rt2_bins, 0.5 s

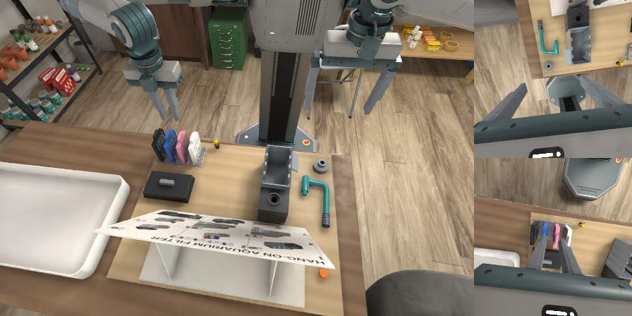R 505 -331 194, -1 1 -100, 0 100 1, 29. L 510 112 282, 0 0 -100, 0 -100 0, 128. Base. Camera 968 -35 696, -55 -13 -82, -16 99 -5

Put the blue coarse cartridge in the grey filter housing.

0 135 115 105 127 128 128 196 128 128 128 128 128 128 0 128 128 128
